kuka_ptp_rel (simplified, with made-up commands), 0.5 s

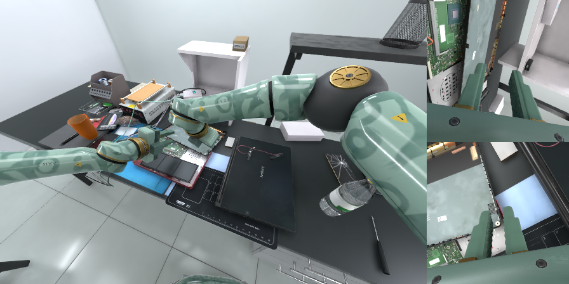R joints 115 -9 -114 75 -125 93 -88, 573 54 104, 38 -20 -90, -53 -84 -4, 15. L joints 88 66 -101 123 9 -39 4, 583 206 113, 81 -40 -43, 38 -19 90, 30. Torso joints 198. Camera 211 7 503, 68 6 -73, 8 -100 0

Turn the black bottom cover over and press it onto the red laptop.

R: PTP_REL {A1 -3.83, A2 -3.48, A3 -5.22, A4 -4.30, A5 -3.43, A6 -3.22, A7 -1.59}
